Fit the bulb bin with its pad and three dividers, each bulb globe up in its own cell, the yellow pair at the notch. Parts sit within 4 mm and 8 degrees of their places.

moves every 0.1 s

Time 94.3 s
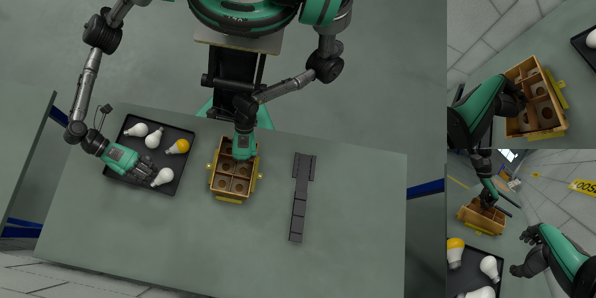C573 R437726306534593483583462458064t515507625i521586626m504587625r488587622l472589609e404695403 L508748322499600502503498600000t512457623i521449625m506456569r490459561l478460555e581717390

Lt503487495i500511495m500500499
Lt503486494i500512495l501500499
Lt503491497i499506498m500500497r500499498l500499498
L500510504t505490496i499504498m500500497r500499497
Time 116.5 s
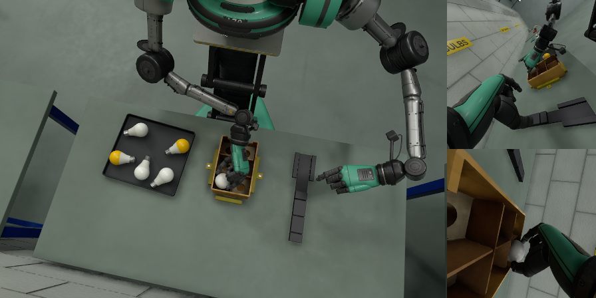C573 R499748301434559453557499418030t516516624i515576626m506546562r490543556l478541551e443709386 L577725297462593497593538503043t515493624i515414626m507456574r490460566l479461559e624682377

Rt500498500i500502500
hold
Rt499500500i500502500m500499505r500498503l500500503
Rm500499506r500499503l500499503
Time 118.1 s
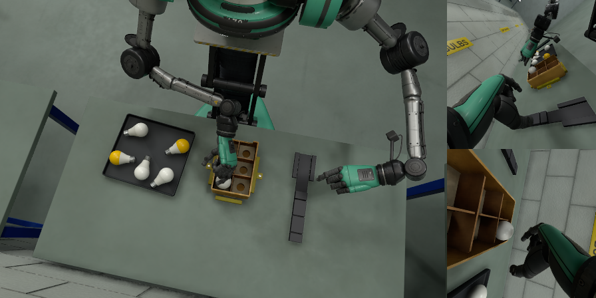C573 R486738306436561453558499419042t515508624i515586625m506544574r490541566l479539559e429706390 L578725297462593497592538503043t515493624i515414626m507456574r490460566l479461559e624682377

R455516515503500498500
R458521514503500498500
R460522513503500498500
R462522513502499498500e470486522
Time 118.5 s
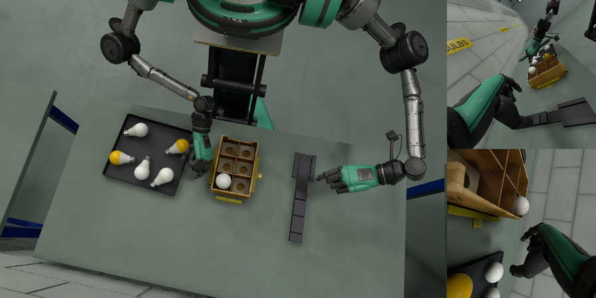C573 R468746312439565456559500419042t515507624i515586625m506544574r490541566l479539560e414703401 L577725297462593497592538503043t515493624i515414626m507456574r490460566l479461559e624682377

R468519511502499498500
R476514508
R486508505501500499500
R494503502
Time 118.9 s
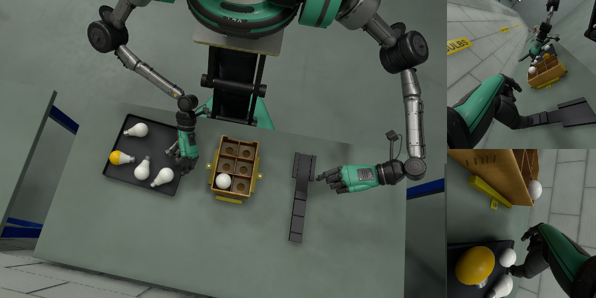C573 R458752316440567456560501420042t515507624i515586625m506544574r490541566l479539560e406699407 L577725297462593497593538503043t515493624i515414626m507456574r490460566l479461559e624682377

hold
hold
hold
hold
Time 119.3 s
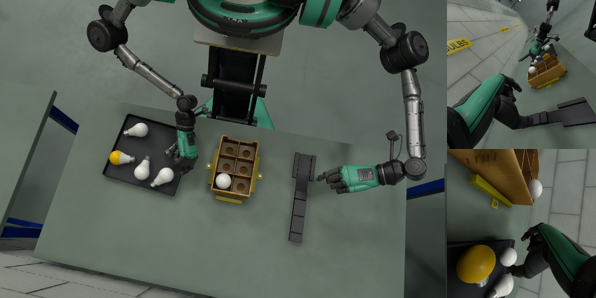C573 R458752316441568457559501420042t515507624i515586625m506544574r490541566l479539560e406699408 L577725297462593497593538503043t515493624i515414626m507456574r490460566l479461559e624682377

R495506496
R491512492t500503500i500498500
R489513491i500497500
R490511492t500508500i500493500m500500498r500500498l500500498
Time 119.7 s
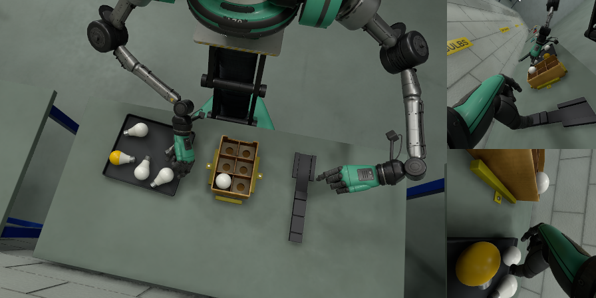C573 R454756314440568457559501420040t515509624i515584625m506544574r490541566l479539560e406699407 L577725297462593497593538503043t515493624i515414626m507456574r490460566l479461559e624682377

R491510493t500501500i500499500m500500501r500499500l500499500
R492510494t500505500i500496500m500499500r500500499
R492509495t500498500i500502500m500500501r500500501l500500501
R493508495i500501500
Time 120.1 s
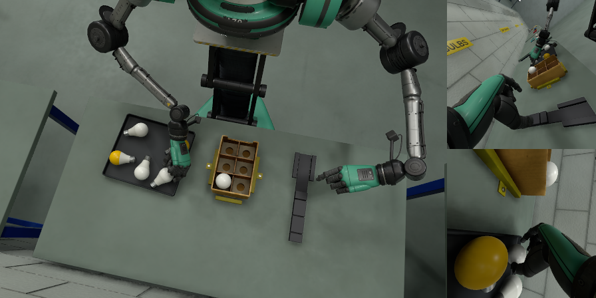C573 R451760311440568457559501420033t515514624i515580626m506543574r490540565l478539560e407699407 L577725297462593497593538503043t515493624i515414626m507456574r490460566l479461559e624682377

R495505497
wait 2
Rt500503500i500497500
Rt500505500i500495500
R500500500t500505500i500495500
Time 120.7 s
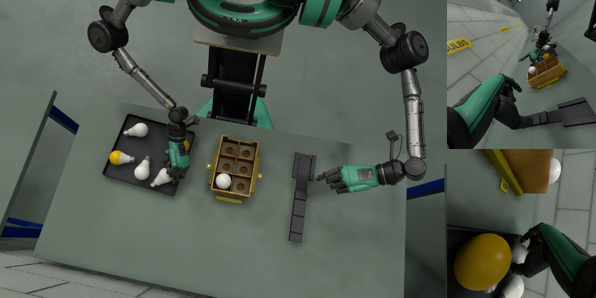C573 R450762310441568456559501420033t515514624i515579626m506544574r490540566l478539560e407699407 L577725297462593497593538503043t515493624i515414626m507456574r490460566l479461559e624682377

Rt500504500i500495500
Rt500504500i500495500
Rt500499500i500499500
Rt500504499i501495499m500500499r500500499l501500499
Rt500509499i501491499m500500497r500500497l501500497
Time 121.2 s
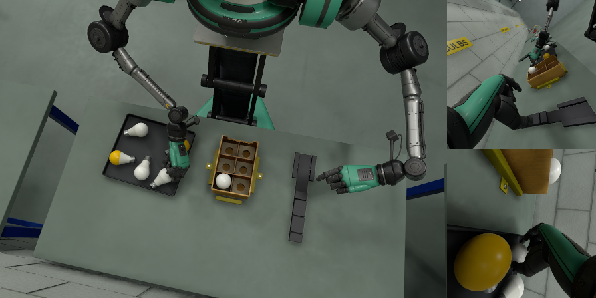C573 R450762310441568457559501420029t515515624i515576626m506544574r490540566l479539560e407699407 L577725297462593497593538503043t515493624i515414626m507456574r490460566l479461559e624682377

Rt501512498i501489498
Rm500500497r500500497l501500497
Rt501513498i501488498m500500497r500500497l501500498
Rm500500497l500500498
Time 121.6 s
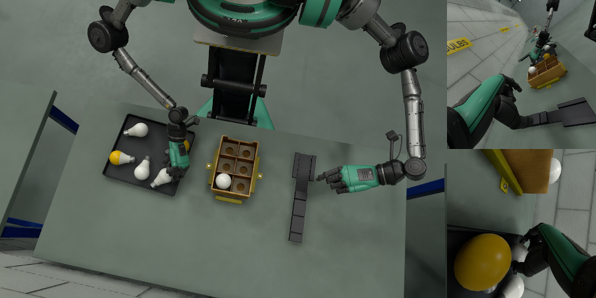C573 R450762310441568457559501420027t515517624i515574625m506544570r490540562l479539556e407699407 L577725297462593497593538503043t515493624i515414626m507456574r490460566l479461559e624682377

Rm500500497r500500497l500500498
R500498500m500500497l500500498
R500491500m500500497r500500497l500501498
R501482500
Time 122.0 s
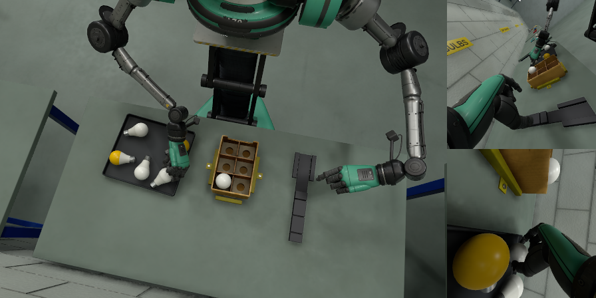C573 R450761310441568457559501420027t515517624i515574625m506544567r491540559l479539554e406698407 L577725297462593497593538503043t515493624i515414626m507456574r490460566l479461559e624682377

R503475499501500499500m500500497r499501498l500501498
R506473499503500496500
R513472497506501492500e495490489
R520473495508501489500m500501499r500501499l500501499
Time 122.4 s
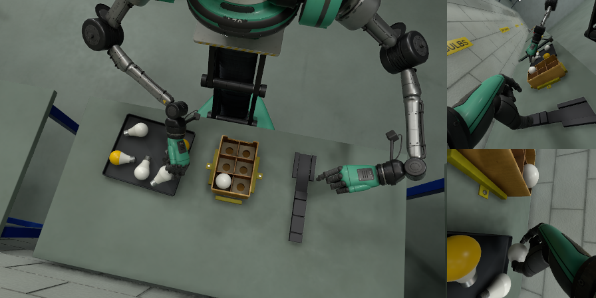C573 R453750310445573460559500419027t515517624i515574625m506544563r490541557l479541552e404695405 L577725297462593497593538503043t515493624i515414626m507456574r490460566l479461559e624682377

R524475493510500487500
R525477493511500486500
R525476494510500485500r500502499
R525477494510500485500
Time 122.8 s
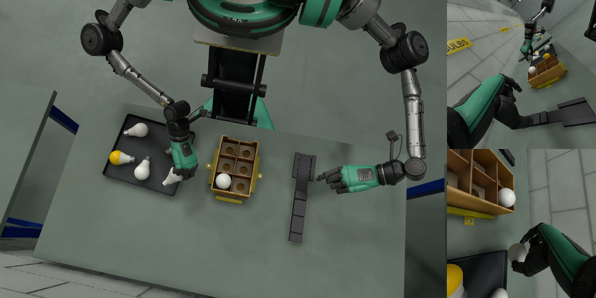C573 R464740307461587471559500419027t515517624i515574625m506545563r490542556l478541551e405693398 L577725297462593497593538503043t515493624i515414626m507456574r490460566l479461559e624682377

R524477494510500486500
R524477493510501486500
R524478494511501485500
R525479494511500485500
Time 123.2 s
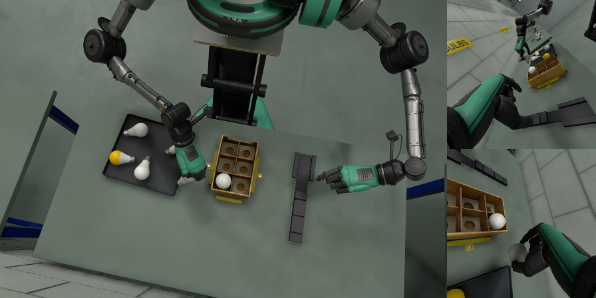C573 R475731305480597486558500419027t515517624i515574625m506545563r490543556l478542551e409692390 L577725297462593497593538503043t515493624i515414626m507456574r490460566l479461559e624682377

R525479493510500486500
R525481493510500486500
R526484494510501485500
R526486493510501485500
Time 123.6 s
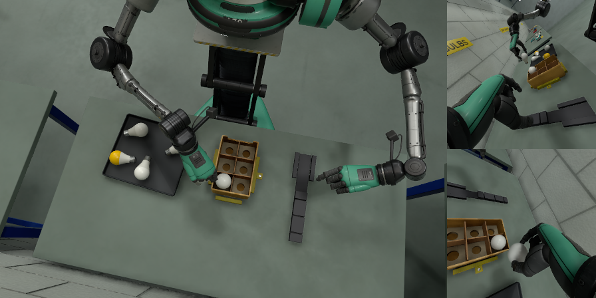C573 R486723302501600500558500418027t515517624i515574625m506545563r490543556l478542551e415692383 L577725297462593497593538503043t515493624i515414626m507456574r490460566l479461559e624682377

R527489493510500486500
R528492493510500486500
R529495493510501486500
R529497492510501486500
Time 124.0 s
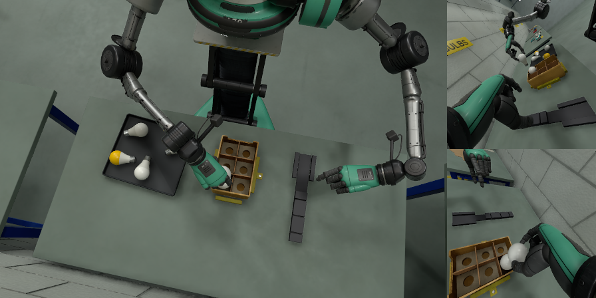C573 R497720300519597513557500418027t515517624i515574625m506545563r490543556l478542551e423693377 L577725297462593497593538503043t515493624i515414626m507456574r490460566l479461559e624682377

R529498493509500486500
R526500494508500487500
R520501495507501490500
R514502497505501493500
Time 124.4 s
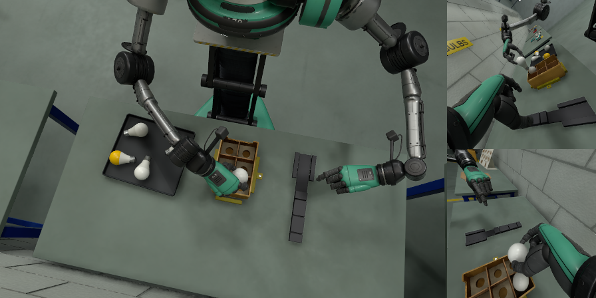C573 R510719297539588527557500418027t515517624i515574625m506545563r490543556l478542551e432694373 L577725297462593497593538503043t515493624i515414626m507456574r490460566l479461559e624682377

R507500499
R502500500
hold
hold
hold
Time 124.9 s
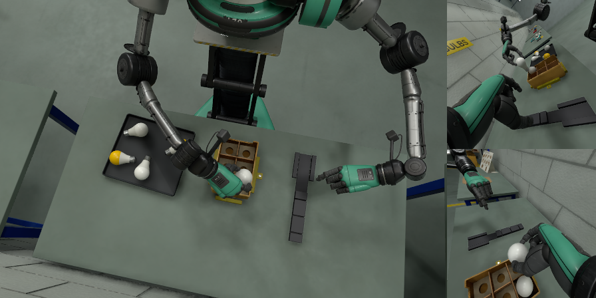C573 R512719297541587528556499417027t515517624i515574625m506545563r490543556l478542551e433695373 L577725297462593497593538503043t515493624i515414626m507456574r490460566l479461559e624682377

R499508500
R499517499
R499523499
R499523499499500499500
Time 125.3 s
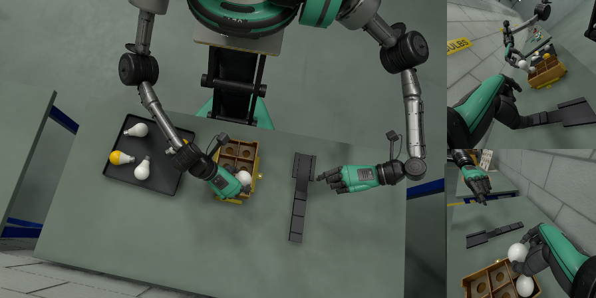C573 R512724297541587528556500417027t515517624i515574625m506545563r490543556l478542551e434696374 L577725297462593497593538503043t515493624i515414626m507456574r490460566l479461559e624682377

R499524500e500505504
R500523501
R499523500
R500522500
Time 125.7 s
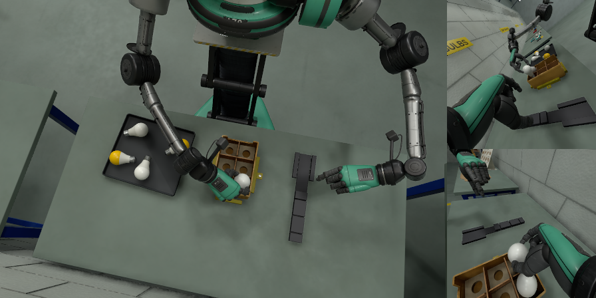C573 R512735297542587527557499418027t515517624i515574625m506545563r490543556l478542551e435698376 L577725297462593497593538503043t515493624i515414626m507456574r490460566l479461559e624682377

R500520500
R500517501
R500509500
R500503500
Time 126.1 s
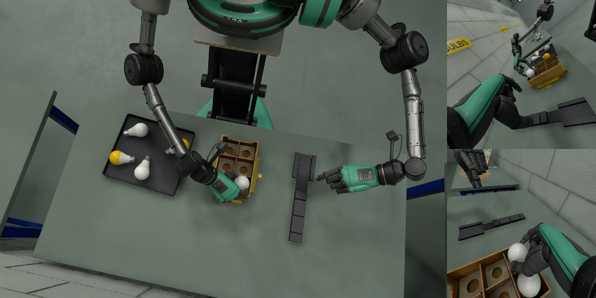C573 R512742297542587527557499418027t515517624i515574625m506545563r490543556l478542551e437700377 L577725297462593497593538503043t515493624i515414626m507456574r490460566l479461559e624682377

hold
hold
R500501501
R500503501
R500505500
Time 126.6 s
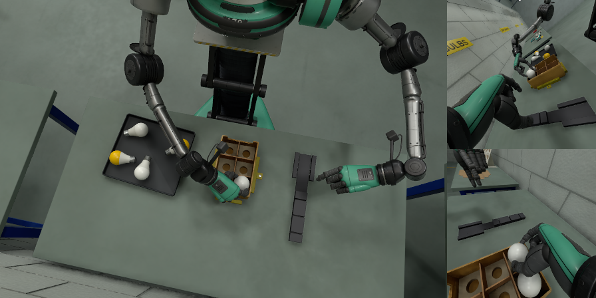C573 R512743297542587527556498417027t515517624i515574625m506545563r490543556l478542551e437700377 L577725297462593497593538503043t515493624i515414626m507456574r490460566l479461559e624682377

R500505500
R499505500
R499505500
R500505500
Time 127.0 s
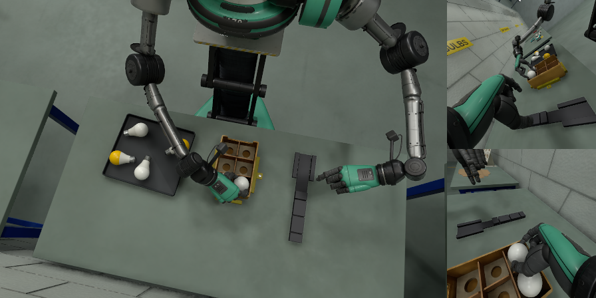C573 R512746297542587527556499417027t515517624i515574625m506545563r490543556l478542551e437700377 L577725297462593497593538503043t515493624i515414626m507456574r490460566l479461559e624682377

R500505500
R500504500
hold
Rt501506499i501494499
Rt500501500i500499500
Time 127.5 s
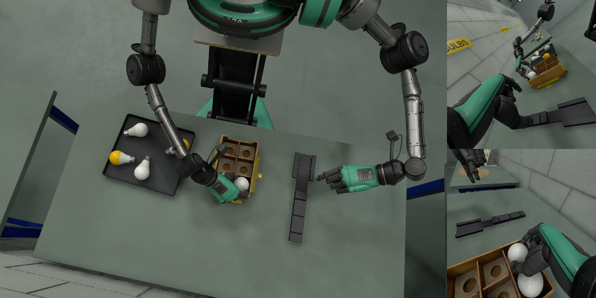C573 R512747297542587527556498417028t515517624i515574625m506545563r490543556l478542551e438701377 L577725297462593497593538503043t515493624i515414626m507456574r490460566l479461559e624682377

Rt500499500i500501500
Rt500498500i500502500
Rt500498500i500502500
Rt500497500i500503500
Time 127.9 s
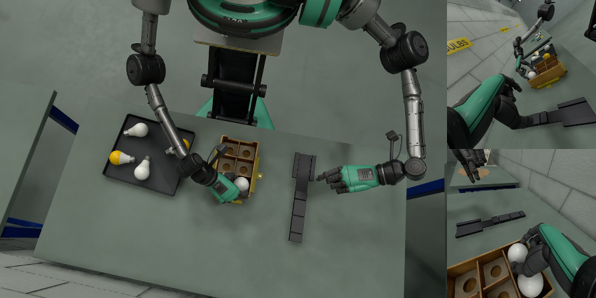C573 R512747297542587527556498417031t515515624i515577625m506545563r490543556l478542551e438701377 L577725297462593497593538503043t515493624i515414626m507456574r490460566l479461559e624682377

Rt500499500i500503500m500499503r500498502l500499502
Rm500499506r500499504l500499503
Rr500497505l501498506
Rm500500506r500499506l500500504
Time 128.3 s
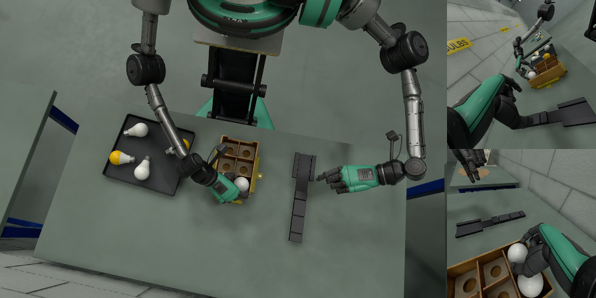C573 R512747297542587527556498417033t515514624i515579625m506544567r490542559l478540553e438701377 L577725297462593497593538503043t515493624i515414626m507456574r490460566l479461559e624682377

Rm500500506l500500502
Rr500500504l500500502
hold
Rm500500501r500500502
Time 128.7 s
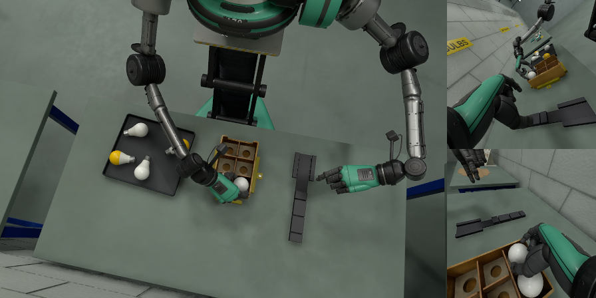C573 R512747297542587527556498417033t515514624i515579625m506544573r490540565l478540558e438701377 L577725297462593497593538503043t515493624i515414626m507456574r490460566l479461559e624682377

Rl500500501
hold
Rl501500501
hold
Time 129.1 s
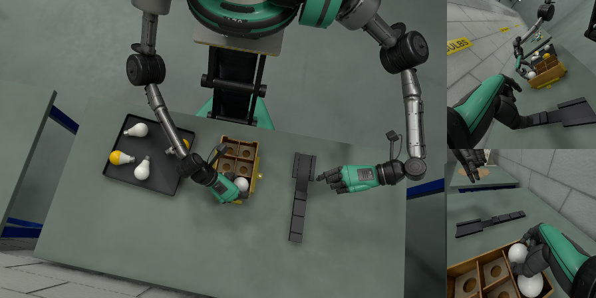C573 R512747297542587527556498417033t515514624i515579625m506543574r490540566l478540559e438701377 L577725297462593497593538503043t515493624i515414626m507456574r490460566l479461559e624682377

R500495500
R500485501l500499501
R497477503499500502500t500495500i500505500
R493475507498501505500t500493500i500507500
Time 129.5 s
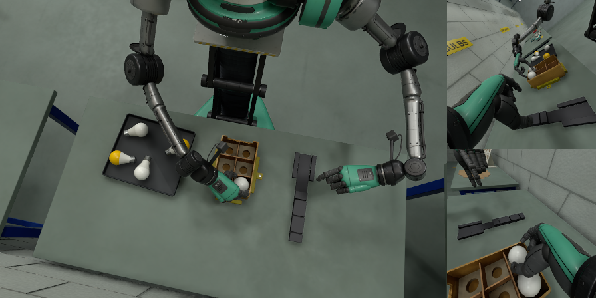C573 R511742297541587527556498417034t515513624i515581625m506543574r490540566l479539560e436700377 L577725297462593497593538503043t515493624i515414626m507456574r490460566l479461559e624682377

R488480514496502509500t500494500
R484488520493503513500
R480495524492503516500
R479498525492502516500
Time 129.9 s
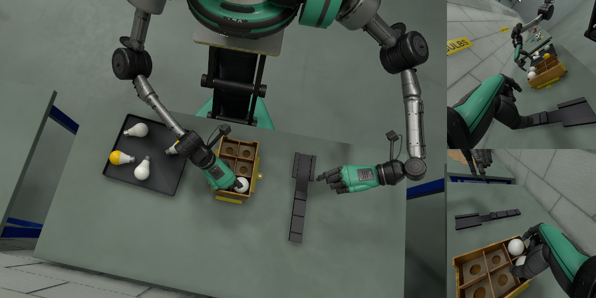C573 R504736304526595517553501415043t515507624i515586625m506543574r490540566l479539560e426699382 L577725297462593497593538503043t515493624i515414626m507456574r490460566l479461559e624682377

R480500524492502516500
R480503524492503517500
R480505524492503517500
R481507524492503516500
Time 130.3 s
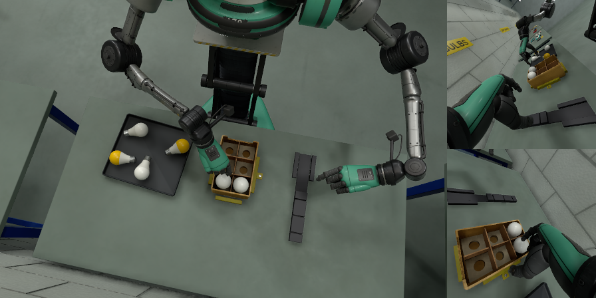C573 R495737314503600505549503413043t515507624i515586625m506543574r490540566l479539560e418699389 L577725297462593497592538503043t515493624i515414626m507456574r490460566l479461559e624682377

R481510523492503516500
R481512523492503517500
R481512523492503517500
R481512522491503517500
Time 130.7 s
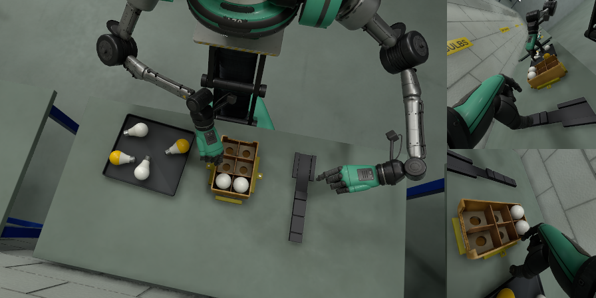C573 R487741323482598494545503411043t515507624i515586625m506543574r490540566l479539560e414700396 L577725297462593497593538503043t515493624i515414626m507456574r490460566l479461559e624682377

R481512522491503517500
R481513523492503517500
R481513522492503516500e495501511
R481513522492503516500
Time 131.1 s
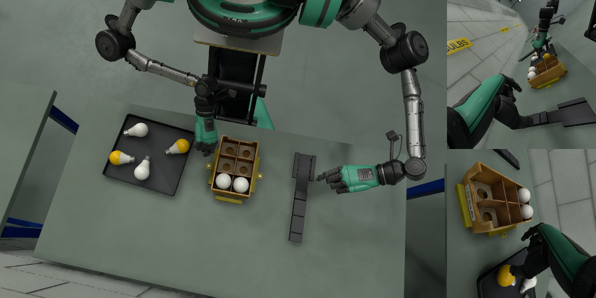C573 R477747333456588483540502408043t515507624i515586625m506543574r490540566l479539560e412701402 L577725297462593497593538503043t515493624i515414626m507456574r490460566l479461559e624682377

R482511520493503515500
R487509516494502512500
R492506510496501508500
R496503504
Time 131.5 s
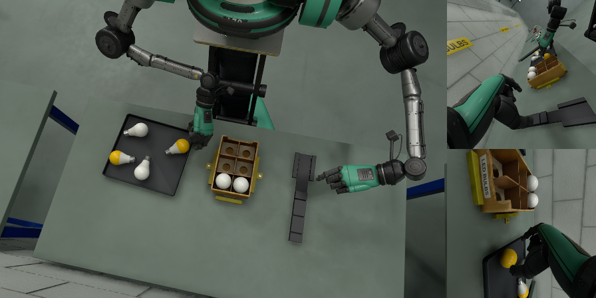C573 R471750340441577477537500407043t515507624i515586625m506543574r490540566l479539560e411702405 L577725297462593497593538503043t515493624i515414626m507456574r490460566l479461559e624682377

hold
hold
hold
hold
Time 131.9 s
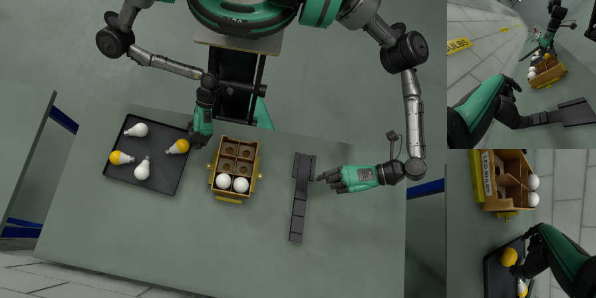C573 R471751340440577477537501407043t515507624i515586625m506543574r490540566l479539560e411702405 L577725297462593497593538503043t515493624i515414626m507456574r490460566l479461559e624682377

R495507498
R490513496t500504500i500497500
R488515496
R490513496t500509500i500493500m500500498r500500499l500501498
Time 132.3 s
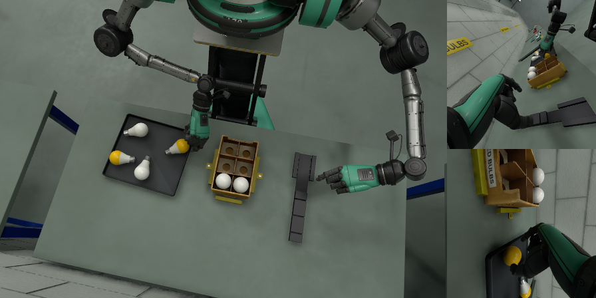C573 R467756338440577477537501407038t515511624i515584625m506543574r490540566l479539560e410702407 L577725297462593497593538503043t515493624i515414626m507456574r490460566l479461559e624682377

R491512496t500501500i500499500m500500501r499500500l500501500
R491511497t500504500i500495500m499500500l500500499
R492510497t500497500i500501500m500500501r500500501l500500501
R493509497t500498500
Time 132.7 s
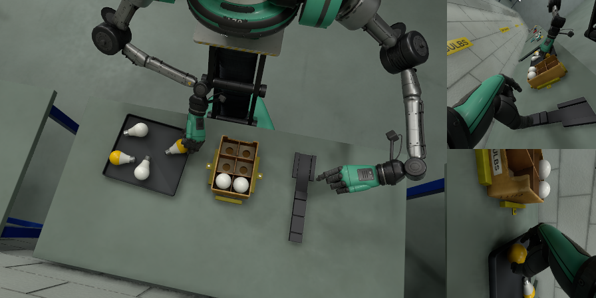C573 R464760337440577477537501407033t515514624i515580625m506543574r490540566l478539559e409701408 L577725297462593497593538503043t515493624i515414626m507456574r490460566l479461559e624682377

R496506498
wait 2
R500499500t500503500i500497500
Rt500505500i500495500
Rt500505500i500495500
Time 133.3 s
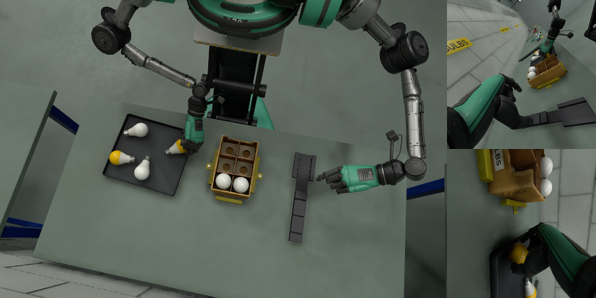C573 R463761337440577477537501407033t515514624i515579625m506543574r490540566l478539560e409701408 L577725297462593497593538503043t515493624i515414626m507456574r490460566l479461559e624682377

Rt500504500i500495500
Rt500504500i500495500
Rt500501500i500498500
Rt500506499i500494499m500500499r500500498l501500499
Rt500510498i501490498m500500497r500500497l501500497
Rt500511498i501489498
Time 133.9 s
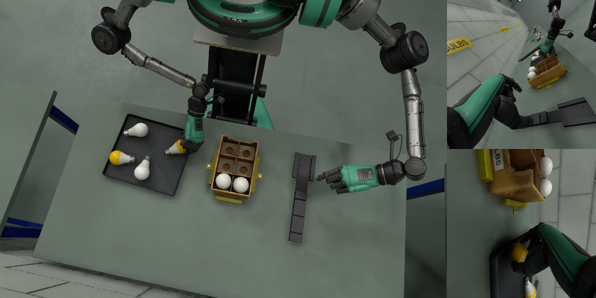C573 R463761337440577477537501407028t515517624i515575625m506543573r490540565l479539558e409701408 L577725297462593497593538503043t515493624i515414626m507456574r490460566l479461559e624682377

Rt501513498i502488498m500500497r500500497l501500497
Rm500500497r500500497
Rm500500497r500500497l500500498
Ri501488498m500500497r500500497l500500498
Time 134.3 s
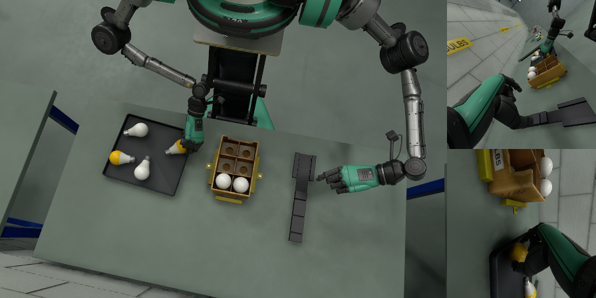C573 R463761337440577477537501407027t515517624i516575625m506544569r490540561l479539555e409701408 L577725297462593497593538503043t515493624i515414626m507456574r490460566l479461559e624682377

R500498500
R500491500m500500497r500501497l500501498
R500482500
R503475500501501498500m500500497l500501498e495494495
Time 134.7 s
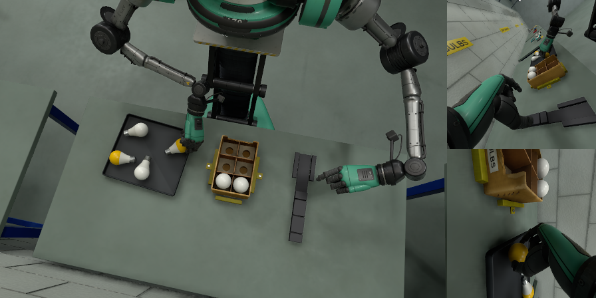C573 R463758337441577477537501407027t515517624i516575625m506544565r490541558l479540553e408700408 L577725297462593497593538503043t515493624i515414626m507456574r490460566l479461559e624682377

R506472499502501495500m500501498r500501498
R512472498502502490500
R516474497503503486500
R519477496504503484500m500501499r499502499l500501499
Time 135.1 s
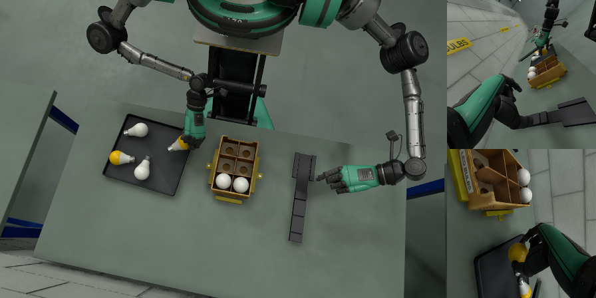C573 R468747336451585481534499406027t515517624i515575625m506545563r490542556l478541551e406698406 L577725297462593497593538503043t515493624i515414626m507456574r490460566l479461559e624682377

R520478496504503483500
R521478496504503483500
R520478496504503483500
R520478496504503483500
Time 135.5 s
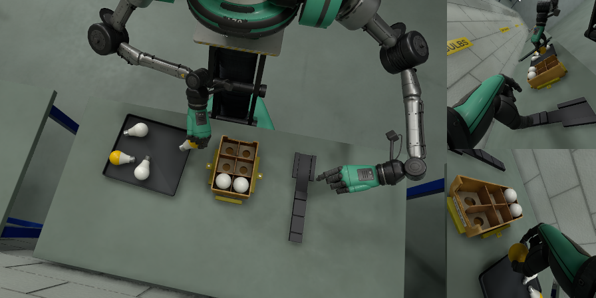C573 R477738334473595488529496404028t515517624i515575625m506545563r490543556l478542551e408699404 L577725297462593497593538503043t515493624i515414626m507456574r490460566l479461559e624682377

R520478497504503483500
R520479497504503483500e503500494
R519480496504503483500
R520480496504503483500
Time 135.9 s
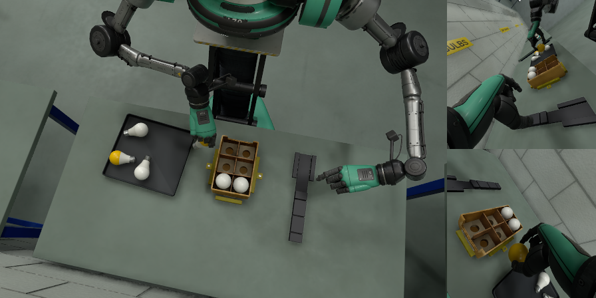C573 R486729333497600494524495403028t515517624i515575625m506545563r490543556l478542551e409699402 L577725297462593497593538503043t515493624i515414626m507456574r490460566l479461559e624682377

R521482496504503483500
R521484496504503483500
R522487496504504482500
R523490496504504483500
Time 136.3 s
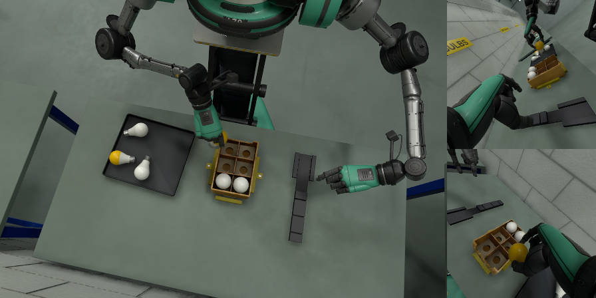C573 R496722331522598500518496402028t515517624i515575625m506545563r490543556l478542551e413702401 L577725297462593497593538503043t515493624i515414626m507456574r490460566l479461559e624682377

R524492496504503483500
R525494496504503483500
R525497496504503483500
R525499496503503483500
